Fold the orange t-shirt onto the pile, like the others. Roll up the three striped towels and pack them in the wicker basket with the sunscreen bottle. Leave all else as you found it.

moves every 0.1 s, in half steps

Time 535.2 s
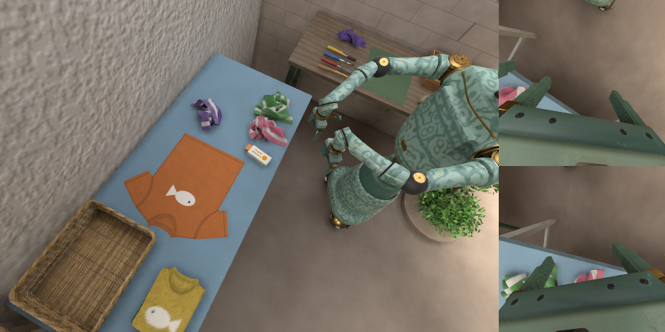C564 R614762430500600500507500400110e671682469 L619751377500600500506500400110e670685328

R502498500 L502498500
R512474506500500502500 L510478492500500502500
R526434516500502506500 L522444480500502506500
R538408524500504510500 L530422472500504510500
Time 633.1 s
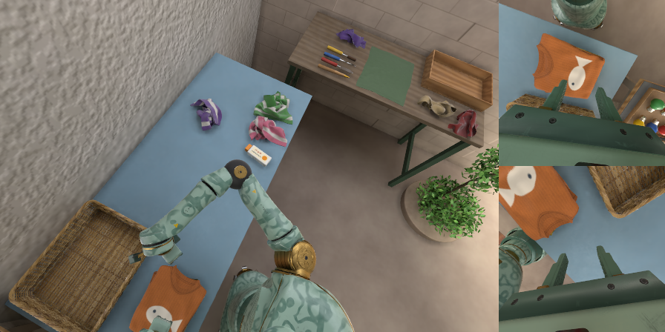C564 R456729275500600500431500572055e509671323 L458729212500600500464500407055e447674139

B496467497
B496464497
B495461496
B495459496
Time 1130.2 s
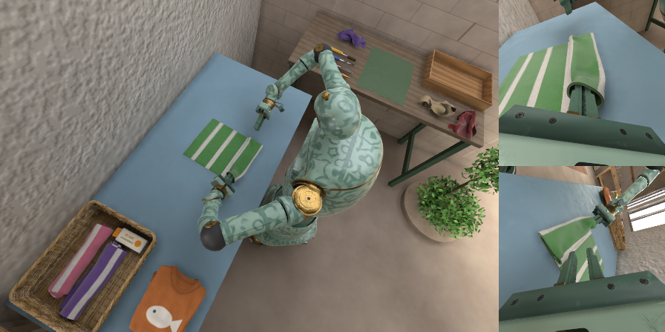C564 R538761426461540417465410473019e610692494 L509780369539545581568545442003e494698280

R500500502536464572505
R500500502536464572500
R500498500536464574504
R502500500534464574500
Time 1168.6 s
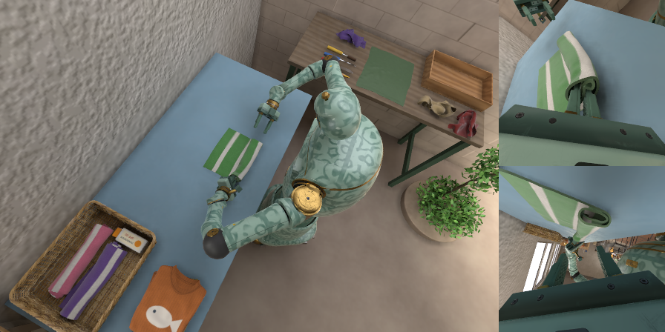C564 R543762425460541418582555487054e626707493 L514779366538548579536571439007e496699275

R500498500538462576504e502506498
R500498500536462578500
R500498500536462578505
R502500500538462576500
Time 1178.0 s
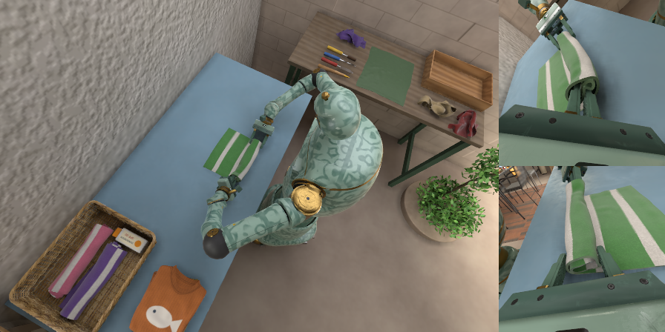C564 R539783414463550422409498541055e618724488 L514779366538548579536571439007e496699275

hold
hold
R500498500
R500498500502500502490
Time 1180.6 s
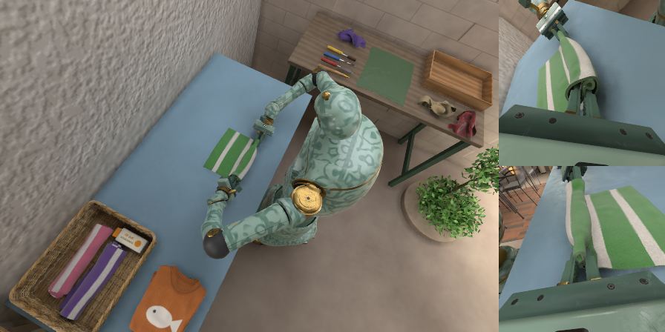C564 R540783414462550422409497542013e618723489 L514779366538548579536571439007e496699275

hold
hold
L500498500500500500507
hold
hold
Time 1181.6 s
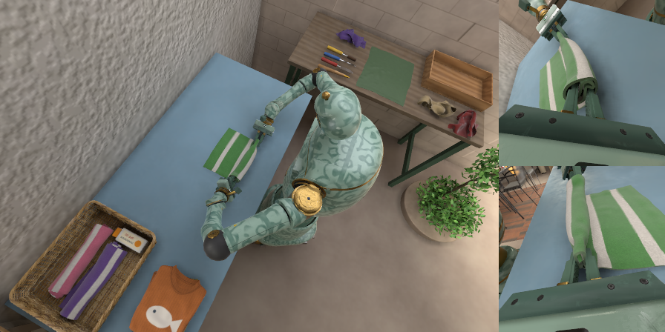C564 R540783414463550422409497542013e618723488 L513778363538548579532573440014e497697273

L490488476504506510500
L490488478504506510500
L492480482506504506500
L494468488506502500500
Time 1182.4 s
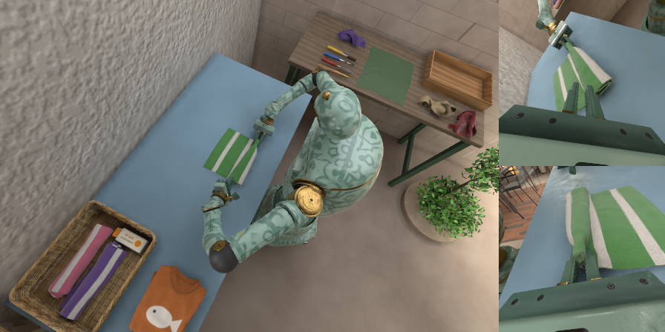C564 R540783414462550422409497542013e618723489 L510766357539543582526580446014e502691264

L498468494514510514505e520510472
L500486498526524544500e524534466
L502496500534534566505e524544470
L500498500536536572500
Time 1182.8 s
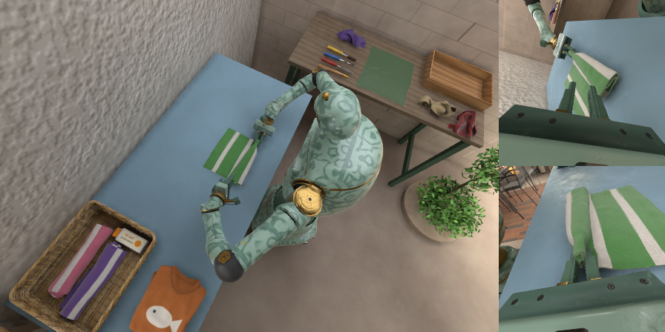C564 R540783414462550422409497542013e618724489 L510762357540540582493591459024e507696258

L500500500536536572504
L500500500536536572500
L500500500536536574505
L500498500536536572500
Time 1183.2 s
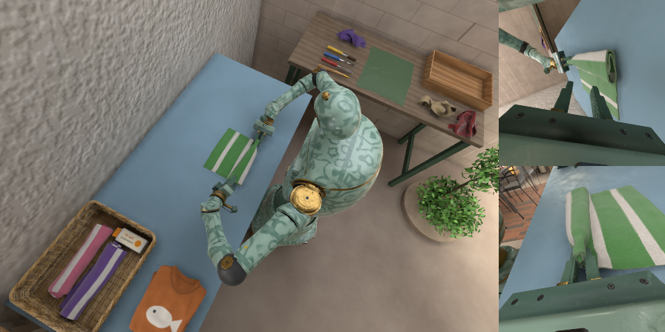C564 R540783414463550422409497542013e618724489 L509762356540541582436577493033e509699256

L502498500536536572505
L502500500536536574500
L502500500536536574504
L500500500536536572500
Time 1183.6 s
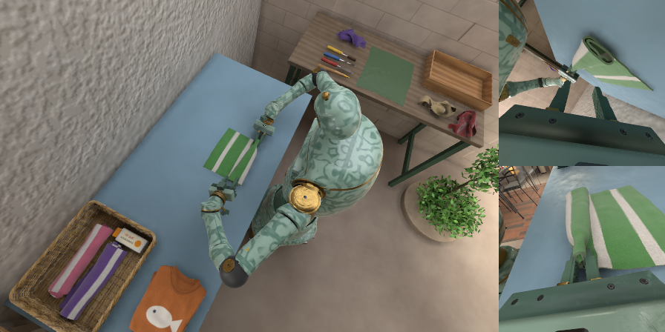C564 R540783414463550422409497542013e618724489 L510762357540541582409527531042e510702254

L500500500536536572505
L500500500536536572500
L502498500536536574504
L500498500538536574500
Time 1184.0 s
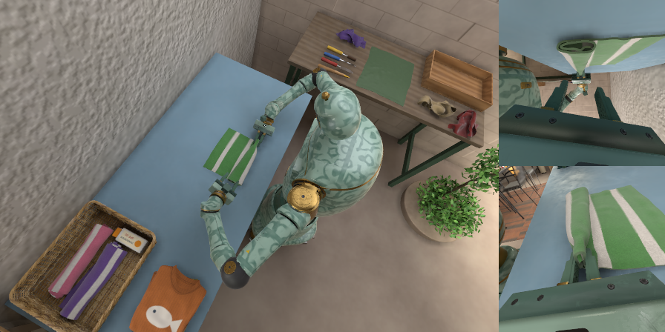C564 R540783414463550422409497542013e618724489 L510762357540541582423466555051e512704253

L500500500538536574505
L502500500538538576500e502502498
L502498500538538576505
L500498500538536576500
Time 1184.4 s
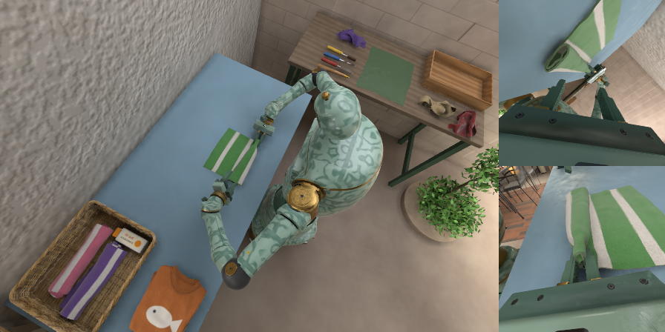C564 R540783414463550422409497542013e618723489 L510762357540541582475419553061e512705253

L500500498538536576504
L502500500538538576500
L500500500536538576505
L500498500538538576500
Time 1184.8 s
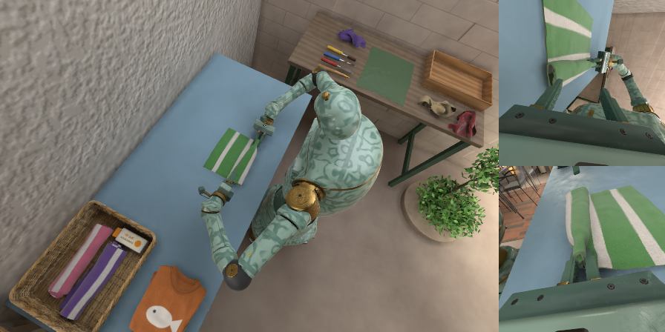C564 R540783414463550422409497542013e618724489 L509762356540541582539411525070e514707252

L500498500538538576505
L502500500538536576500
L502500500538536576504e502500498
L500498500538538578500
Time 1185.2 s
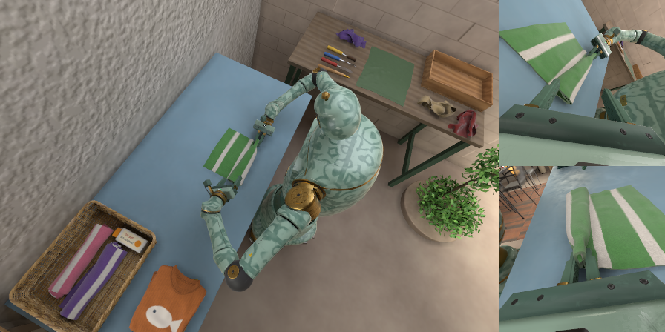C564 R540783414463550422409497542013e618724489 L510762356539541583584448486079e514709252

L502506504530532566500
L510524512516522544500
L514532520506516530500
L516534520502512526500
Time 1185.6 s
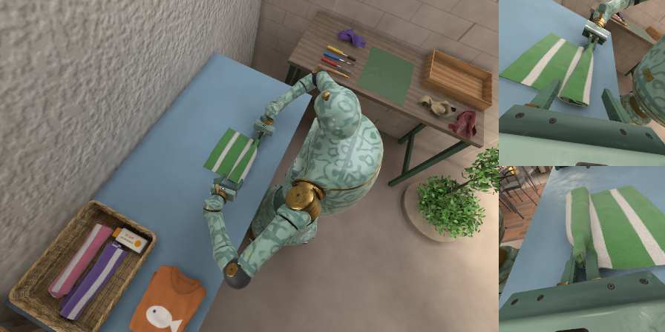C564 R540783414462550422409497542013e618724489 L511766359539544581592486463079e513711254

L516534520502512526500
L514536520502512526500
L510526514502510520500
L506512506
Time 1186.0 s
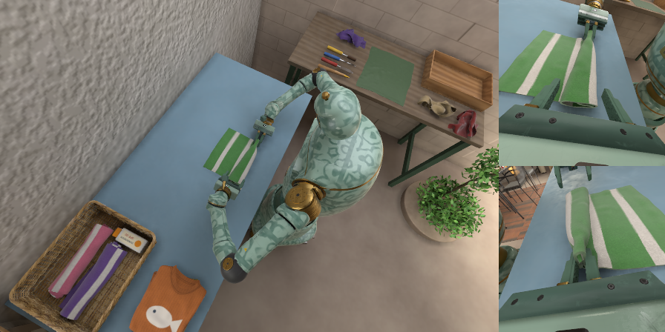C564 R540783414463550422409497542013e618724489 L514773363538549578589503455079e511715258

L502502500500500502500
hold
hold
L502508500500500500505
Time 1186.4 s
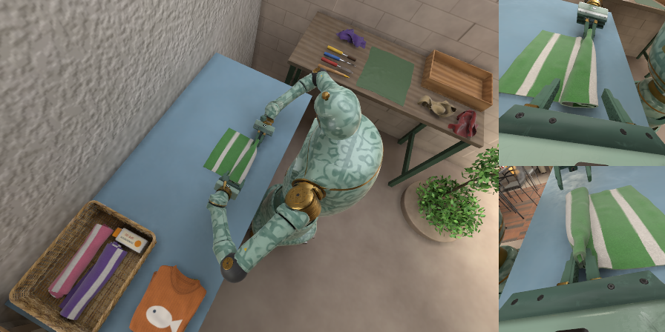C564 R540783414463550422409497542013e618724489 L514774363538550578589504455079e511715258

L506518498500500500509
L508520498498498498500
L506518498
L504520500
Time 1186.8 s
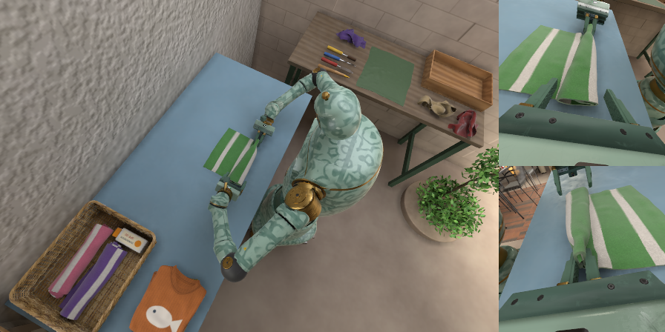C564 R540783414463550422409497542013e618724489 L515778363537550578589503455088e511717258

L502520502
L502520504
L502518504
L502512502
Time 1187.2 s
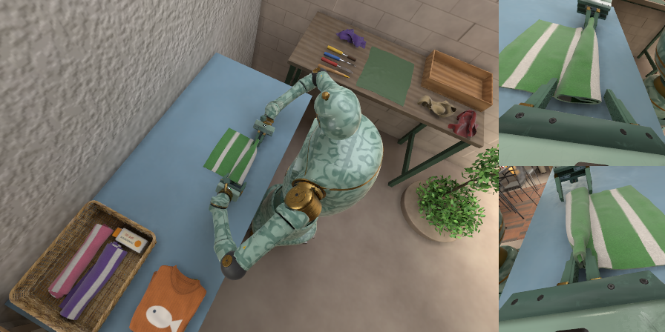C564 R540783414463550422409497542013e618724489 L516782364537550578589503455088e511720260

hold
hold
L500498498
L500498498500500500490
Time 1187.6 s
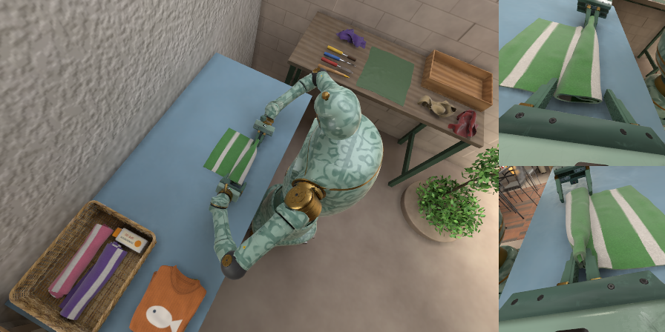C564 R540783414463550422409497542013e618724489 L516783364537550578589503455083e511720260

hold
hold
L502500500500500500490
hold
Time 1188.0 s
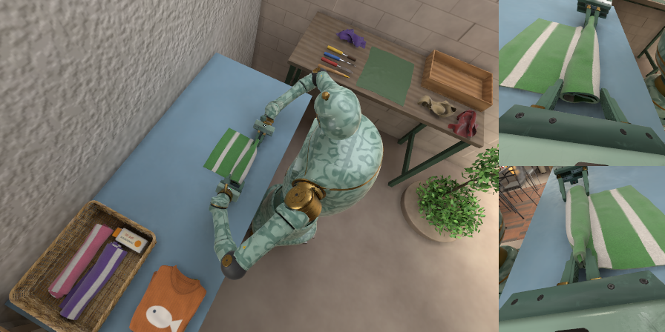C564 R540783414463550422409497542013e618724489 L516783364537550578589503455068e511720260

hold
hold
L500500500500500500490
hold
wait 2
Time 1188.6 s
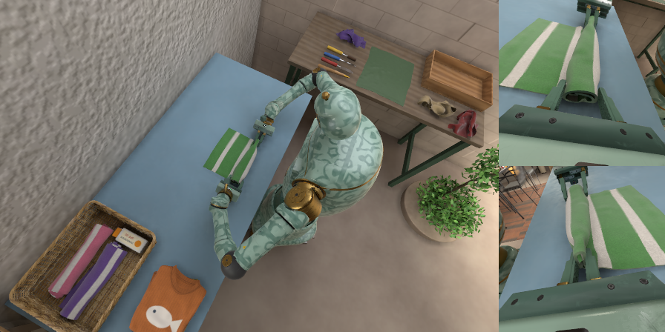C564 R540783414463550422409497542013e618724489 L516783364537550578589503455058e511720260

L502498500500500500490
hold
hold
hold
L500500498500500500490
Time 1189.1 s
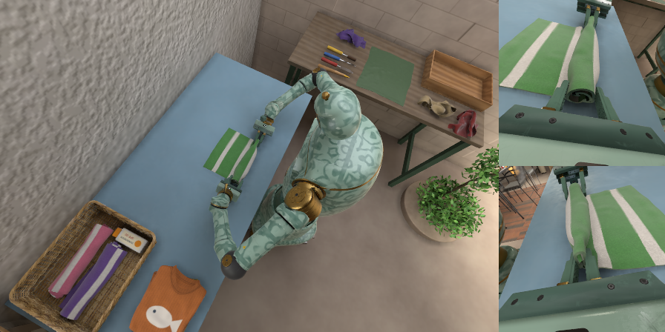C564 R540783414463550422409497542013e618724489 L516783364537550578589503455048e511720260

hold
hold
hold
L500500500500500500490
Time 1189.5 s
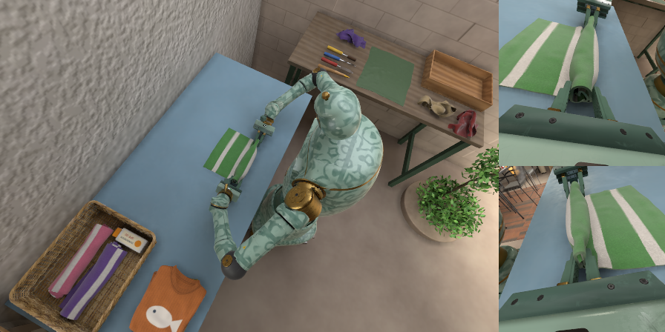C564 R540783414462550422409497542013e618724489 L516783363537550578589503455029e511720260

hold
L502500500
hold
L500500500500500500490
L500500500
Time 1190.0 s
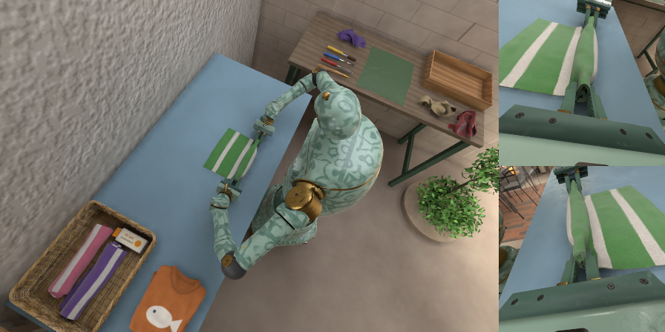C564 R540783414462550422409497542013e618724489 L516783364538550578589503455020e511720260

hold
hold
L500500498500500500490
hold
L500500498500500500493
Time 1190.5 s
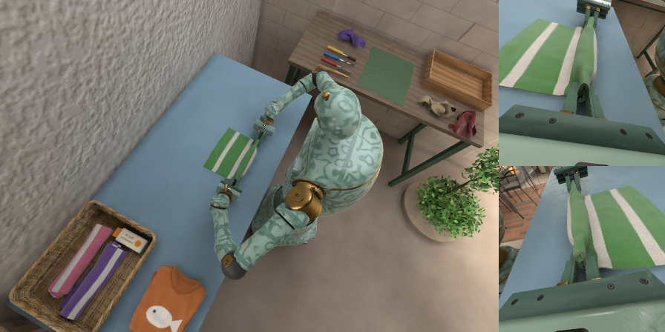C564 R540783414462550422409497542013e618724489 L516783363538549578589503455014e512720260

hold
L500500500498500502493
L500500500498500502493
L500500498500500500494
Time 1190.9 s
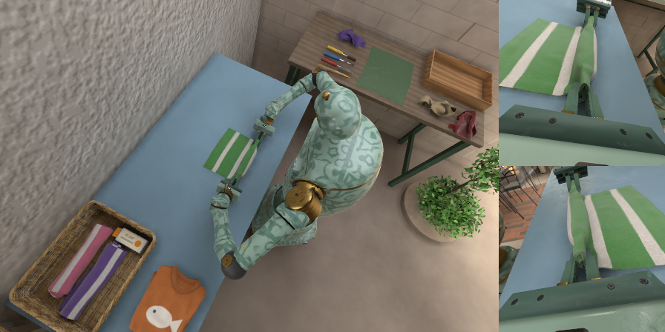C564 R540783414462550422409497542013e618724489 L516783364537550578589503455013e511720260

hold
hold
hold
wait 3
R494484504496500502500 L494484502502500498500
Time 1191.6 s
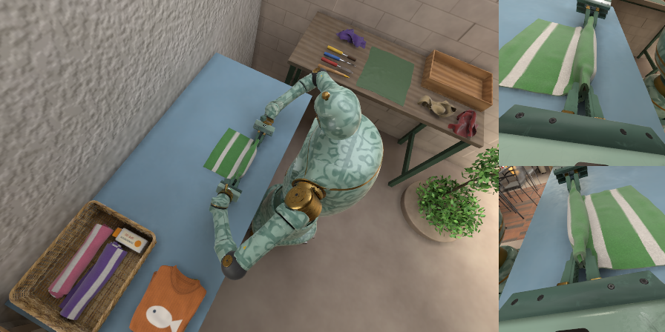C564 R540783414462550422409497542013e618724489 L516783363538549578589503455013e512720260

R488468506492500504500 L488470506506500496500
R486464508492500504500 L486462508508500496500
R486464508492500504500 L484462508510500496500
R480462510488500506500 L478460512512500494500
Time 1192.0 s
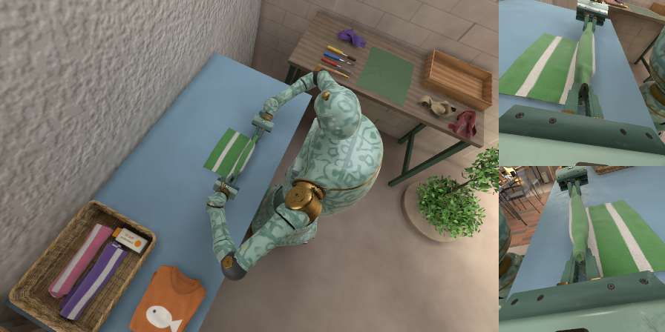C564 R536774416461543419409497542013e619723489 L512775365539543581589503455013e511719259

R472460512484500508500 L472460514514500492500e494500508
R470460514482500508500 L470460516516500490500e492502510
R470460514482500508500 L468458516516498490500
R470460514482500506500 L468460514516498490500
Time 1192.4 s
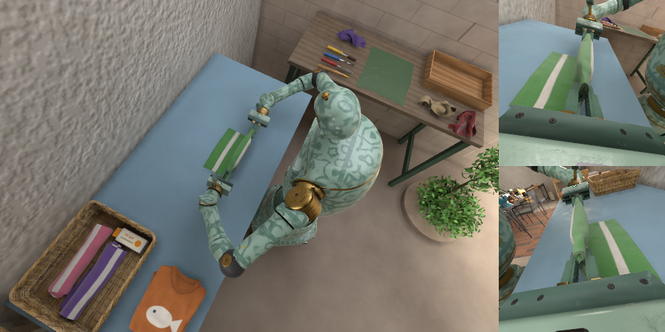C564 R529766419459530414410498543013e618725488 L505766369541531586590502456013e510720261

R470460516484500506500 L468460514516500490500
R464462520482500508500 L462462516518500490500
R458464522480502508500 L458464520520498490500
R456464522478502508500 L456464522520498488500
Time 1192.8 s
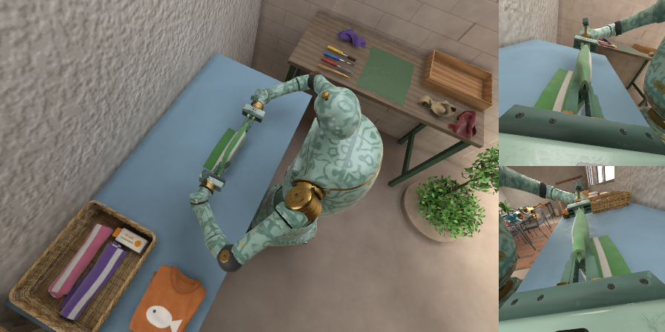C564 R521757423457516411410500543013e614728486 L497757373543515589590501456013e508723266

R460466522476502504500 L456466518516498482500
R476478514472504476500 L472478510498496462500
R492492506470506446500 L492492502476494442500
R502498502468506434500e494482508 L500498496468494434500
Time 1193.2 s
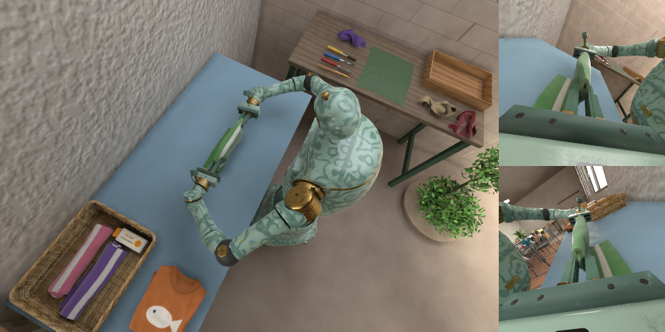C564 R516753425457507410415530543012e609729485 L492753376543507590587469461013e506725270

R504500502466506430500 L500502496466494430500
R502502502466506428500 L498502498464494428500e490480502
R502502502466506428500 L500502498464494430500
R502502502466508428500 L500500496464496430500
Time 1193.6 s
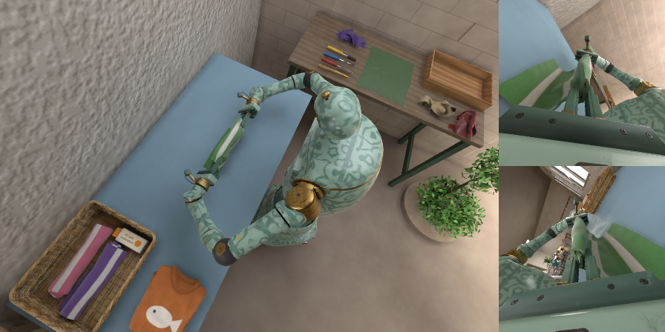C564 R516753425457507410446578531012e608726486 L492754376543507590558422478012e504721271

R502500502466508428500 L502500496464496428500
R502500502466506428500e494480508 L502502498464494430500
R504502502466506430500 L500502498464494430500
R504502502466506428500 L500502496464494428500
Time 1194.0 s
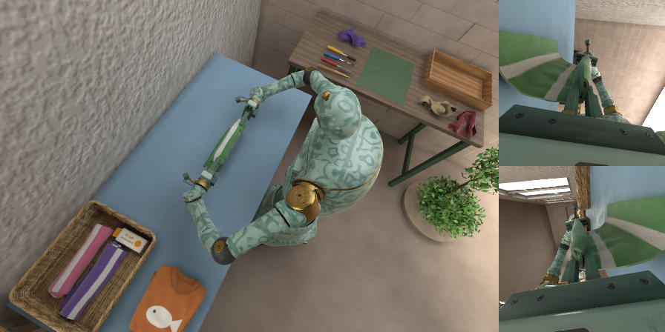C564 R516753425457506410496600509012e606723488 L492754376543507590509400503012e503718271

R502500502466506428500 L502500496464494430500e490480502
R502500502466506428500 L502500496464494430500
R502502502466506428500e492478506 L500502496464496430500
R502502502468506428500 L500500498464496430500
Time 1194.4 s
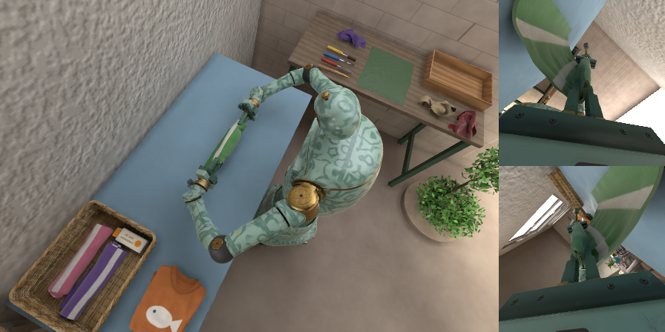C564 R516753425457506410547586483012e604719489 L492754375544507590458413527012e501715272

R504502502468506428500 L500500498464494428500
R504502502466506428500 L502502496464494428500
R504500502466506428500 L502502496464494430500
R502500502466506428500 L500502496464496430500e490478508
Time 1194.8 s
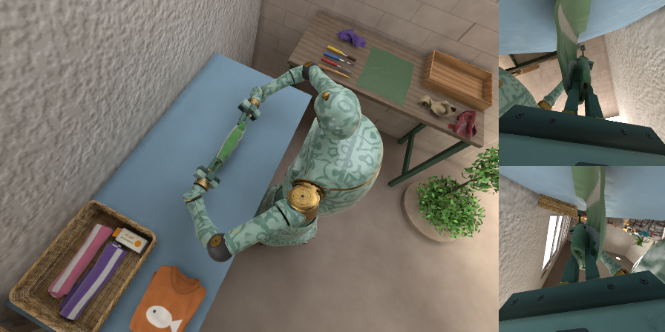C564 R516753425456506410582544463012e603716490 L492754375543507590420456541012e499712273

R502502502466506428500 L500500496464496430500
R504502502466506430500e488476504 L500500498462496430500
R504502502466506430500 L502502498464494430500
R504502502468504428500 L502502496464494430500
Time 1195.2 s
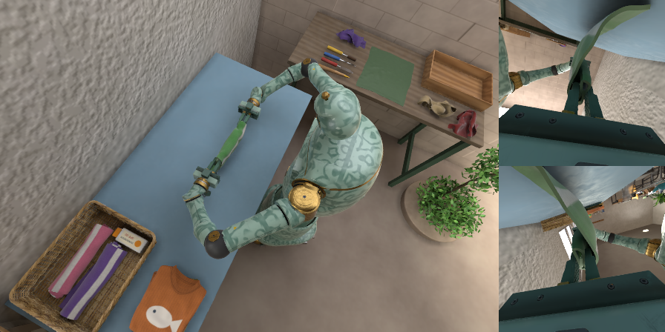C564 R516753425456506410589487455012e600711490 L492754376543507590410513542012e497708275

R504502500466504428500 L502502496464496428500
R504502500466504428500 L500500496464496428500
R504502502466504428500 L500500496464496430500e490476514
R502500502466506426500 L502500496464496430500
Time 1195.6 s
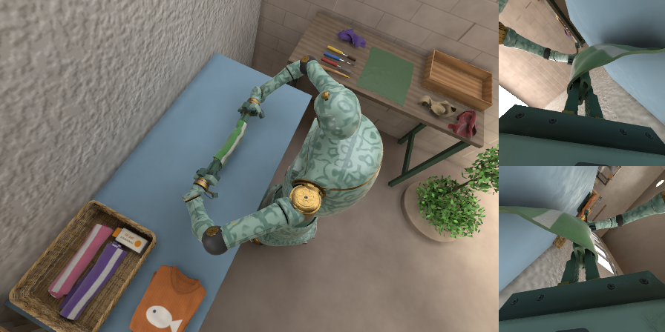C564 R516753425456506410565434464011e597707490 L492753375544506590431566529012e496704278

R502502502466506428500 L502502498464494430500e498492504
R504502500466504428500 L502502498464494428500e502502496
R504500500466504428500 L502502496464496428500e500502500
R502500500466506428500e494488500 L502502496464496430500e500500498
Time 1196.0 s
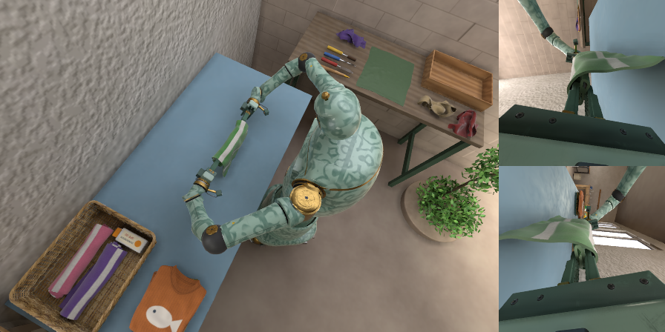C564 R516753425456507410518403484011e594703490 L492754375544507590476597505012e495703278

R502500500466506430500e502500500 L502500498464494430500
R504500500466504432500e502502500 L500498498466494430500e500498500
R502500500468504436500e500498500 L500498498468496436500e502504498
R502500500482504460500 L500502498480498460500
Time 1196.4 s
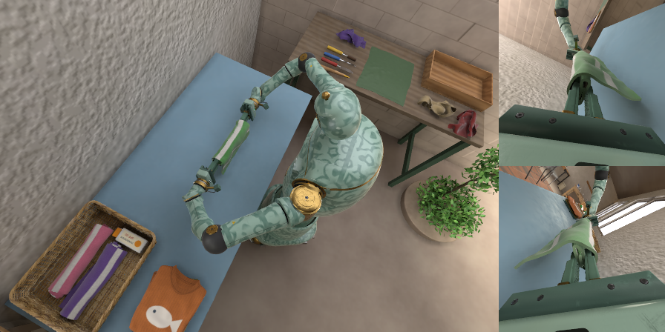C564 R516754425457507410471405507011e594703490 L492754375544507590524595481011e495703278

R502498500494502486500 L500500498494498486500
L502498498
hold
hold
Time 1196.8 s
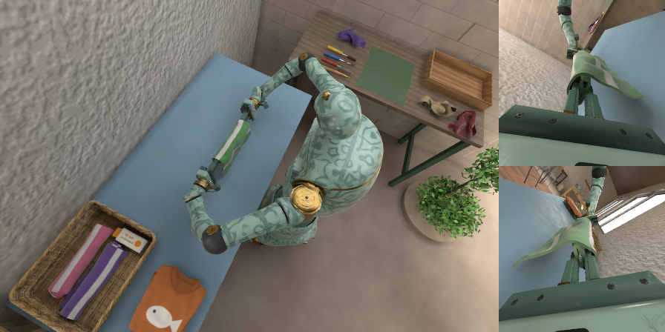C564 R516753425456507410468405508011e594703490 L492754375543507590526594480011e495703278

hold
hold
hold
hold
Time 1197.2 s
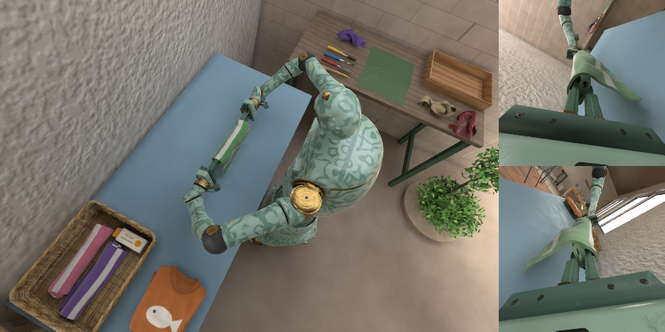C564 R516754425456507410468405508011e594703490 L492754375543507590526595480011e495703278

hold
hold
hold
hold
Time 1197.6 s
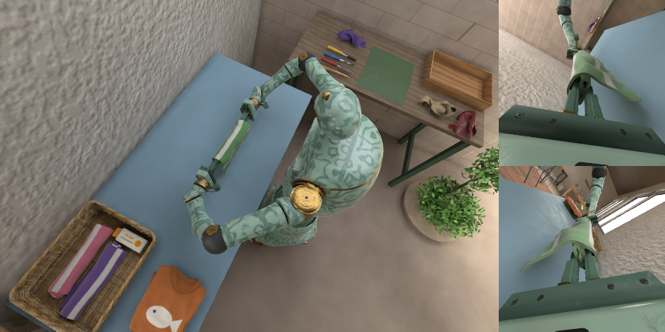C564 R516754425456507410468405508011e594703490 L492754375543507590526595480011e495703278

hold
hold
hold
hold
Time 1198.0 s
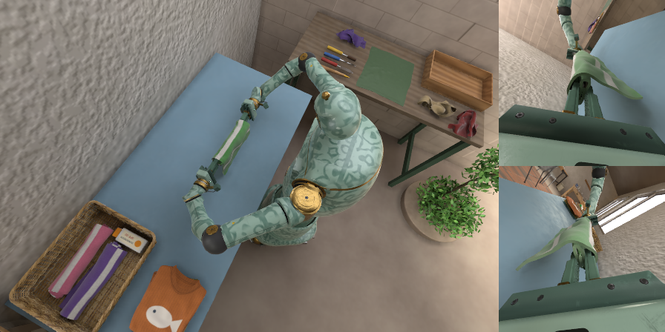C564 R516754425456507410468405508011e594703490 L492754375543507590526595480011e495703278

hold
hold
hold
hold
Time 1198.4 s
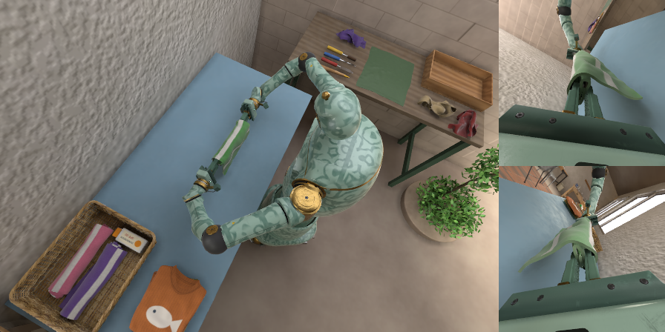C564 R516754425456507410468405508011e594703490 L492754375543507590526595480011e495703278

hold
hold
hold
hold
